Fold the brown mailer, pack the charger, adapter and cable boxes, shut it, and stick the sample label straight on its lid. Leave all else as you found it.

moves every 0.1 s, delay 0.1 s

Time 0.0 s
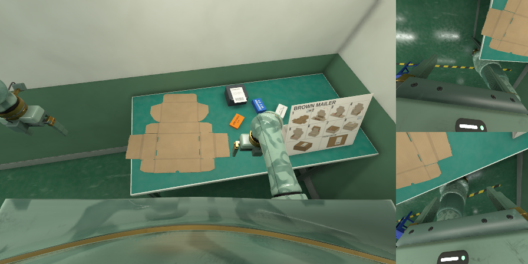C561 R552670318501600500600499498110e556612246 L371639330500600501600500497110e374574257

hold
R498499502
R492494510502500502500e501499507
R480485522504499506500e504497516
R467474535506498509500e507494527
R457464544507497511500e508490537
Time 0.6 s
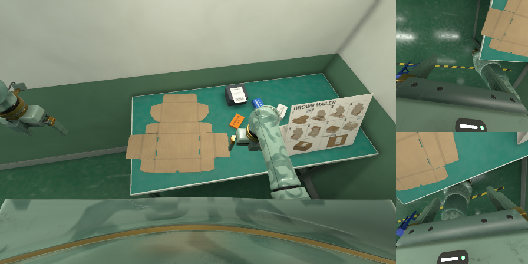C561 R546666325495600504600505499110e557611250 L371639330500600501600500497110e374574258

R450454547507496513500e510485545
R446447545506496514500e512479550
R448442538503496513500e514473553 L500499499
R454441530500496511500e515467553
R463444521497497509500e515462550
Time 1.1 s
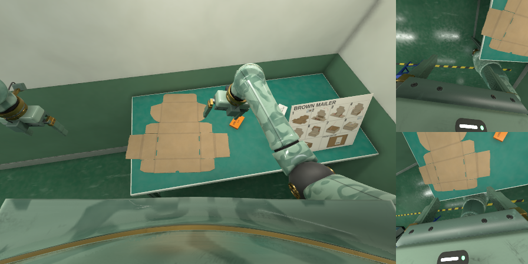C561 R520640348473596513596526507110e563602273 L371639330500600501600500497110e374574257

R473449515495499507500e515459545
R482454510494501504500e514458539
R490461506493503502500e513460532
R496468504493503501500e511465524
R500475503494503501500e509472517
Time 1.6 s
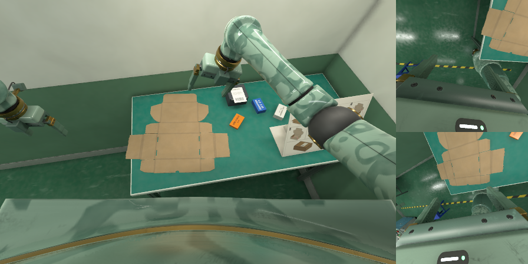C561 R509616355466594504594534503110e570581296 L371639330500600501600500497110e374574257

R502483502496503500500e506480511
R502491500498502500500e503489506
hold
hold
hold
B501502500
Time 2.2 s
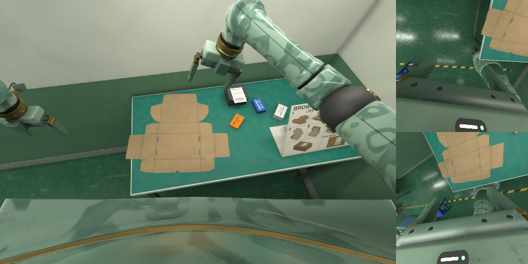C561 R509610356466594501594534498110e573573301 L371640330500600501600500497110e374574257

B505508501
B511517502
B516525503
B520532503
B522536504
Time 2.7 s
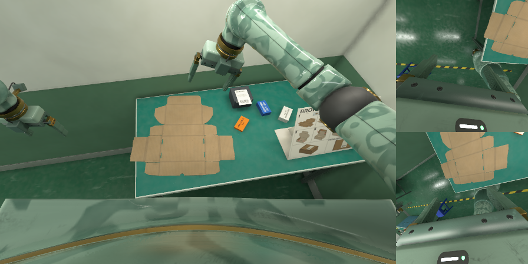C560 R509610356465594501594535498110e574573300 L371639330500600501600500497110e375574257

B522536504
R501499499500500500500 B520532503
B515525503
B510516502
hold
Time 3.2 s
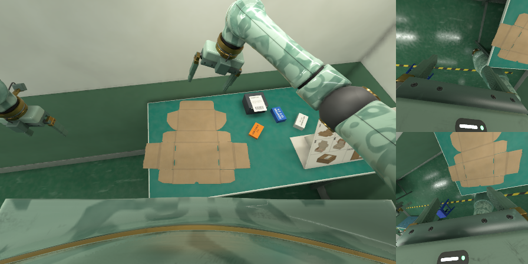C561 R509610356466594501594534498110e575573300 L371640329500600500600500497110e376574256

hold
hold
hold
hold
hold
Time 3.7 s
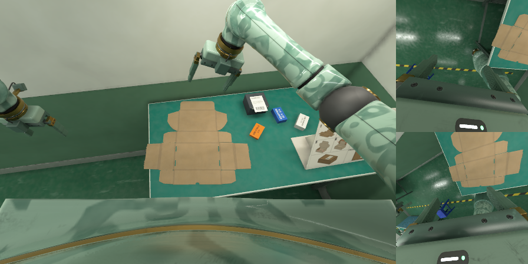C561 R509610356466594501594534498110e572573301 L371639330500600501600500497110e373574258

L500500500
hold
hold
hold
hold
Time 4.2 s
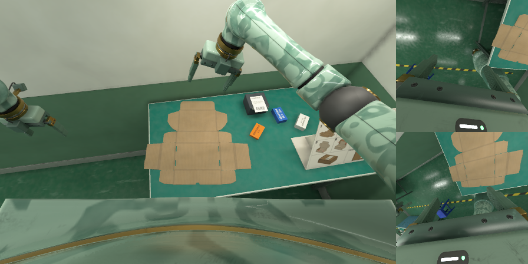C561 R509610356466594501594534498110e573573301 L371639330500600501600500497110e374574258

hold
hold
R501499499e500502501 Le499501500
Re501503502 Le498503499
L500499500
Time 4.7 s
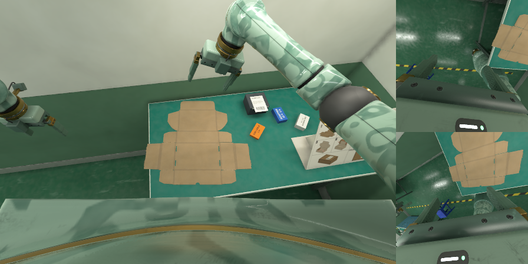C561 R509609356466594501594534498110e573572301 L371639330500600501600500497110e374573257

Re501504502 Le497504499
Re501505503 Le496505499
Re501506503 L501499499e496506499
R500498500e501505504 Le496505499
Re501506504 Le496507499
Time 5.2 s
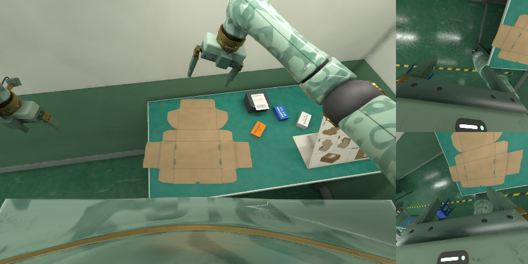C561 R509604356466594501594534498110e574570302 L371634330500600501600500497110e372570257

Re501507504 Le496508500
Re501507504 Le496508500
Re501507504 Le496508500
Re501507505 L500499500e496509500
Re501508505 Le495510500
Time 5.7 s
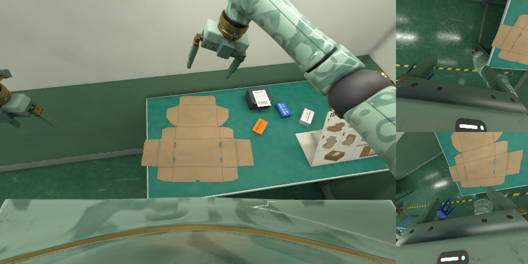C561 R509596356466594501594534498110e574565304 L371625329500600501600500497110e370566256

Re501508505 Le495510500
Re501507505 Le496510501
Re501507505 L500499500e496510501
Re500508505 Le496511501
Re500507505 Le496511501
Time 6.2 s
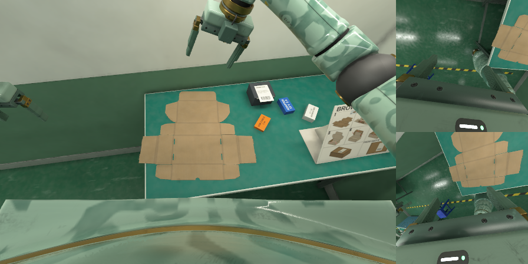C561 R509585355466594501594534498110e575558306 L371614329500600501600500497110e368560256

Re500506505 Le497511501
Re500506505 Le497510502
R501499500e500506505 Le497510502
Re500506505 L500500500e497512502
Re500506505 Le498513502
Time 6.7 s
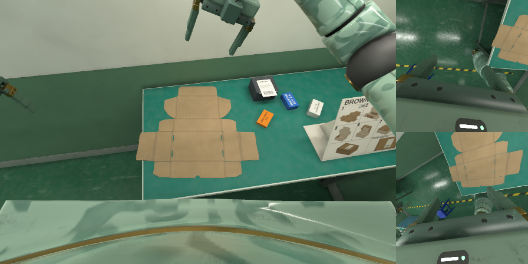C561 R509574355466594501594534498110e575551308 L371603328500600501600500497110e366555256

Re500506504 Le498512502
Re499506504 Le498511502
Re499506504 Le498512503
Re499506504 Le498514503
Re499506504 Le499514504
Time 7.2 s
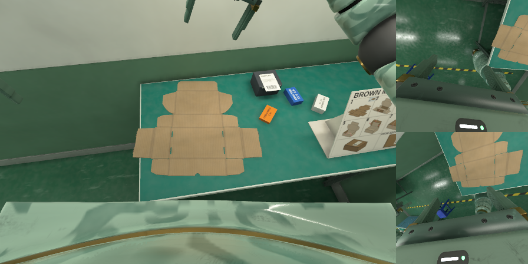C561 R509562354466594501594534498110e575543309 L371592327500600501600500497110e365550256

Re499505503 Le499513504
Re499504503 Le499512504
Re499505503 L501500500e499512504
Re499505503 Le499513504
Re498505503 Le499514505
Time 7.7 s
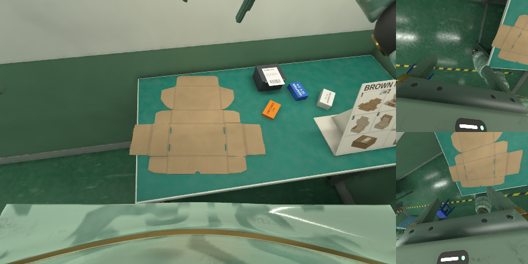C561 R509551352466594501594534499110e575534310 L371581326500600501600500498110e364546256

R500500500e498506503 L500500500e499515505
Re498506503 Le500514505
Re498504502 Le500512505
Re498503501 Le500509504
Re499504501 Le500508503
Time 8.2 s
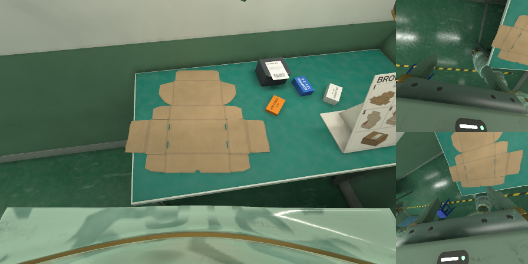C561 R509540350466594501594534498110e574526309 L371570324500600501600500497110e364542257

Re499503501 Le500507503
Re499503501 L500501500e500507503
R500500500e499503501 Le500505502
Re499503501 Le500505502
R501500499e500502501 Le500504501
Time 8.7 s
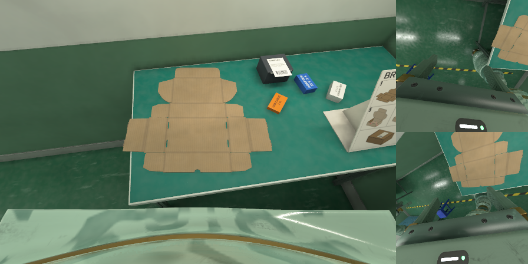C561 R509535349466594501594534498110e573522308 L371565323500600500600500497110e364540257

Re500501500 Le500503502
hold
hold
hold
R500502500e503497499 L500502500e499499499
